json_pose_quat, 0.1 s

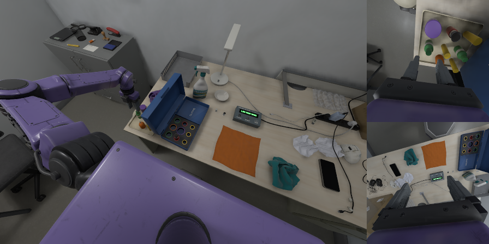R 428 -264 629, 0 0 -100, 0 100 0, 94. L 375 487 125, -18 -1 -98, 6 -100 0, 43. Base. Head 25 62. Camera 108 27 751, 43 20 -88, 42 -91 0
{"right": {"position": [0.428, -0.264, 0.629], "rotation": [0.001, 0.000, 1.000, 0.000], "gripper": 0.094}, "left": {"position": [0.375, 0.487, 0.125], "rotation": [0.003, 0.995, 0.028, -0.093], "gripper": 0.043}, "base": [0.000, 0.000, 0.000], "head": [0.435, 1.082]}

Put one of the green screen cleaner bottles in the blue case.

{"right": {"position": [0.428, -0.264, 0.628], "rotation": [0.000, 0.000, 1.000, 0.001]}, "left": {"position": [0.376, 0.488, 0.076], "rotation": [0.003, 0.996, 0.030, -0.088]}}
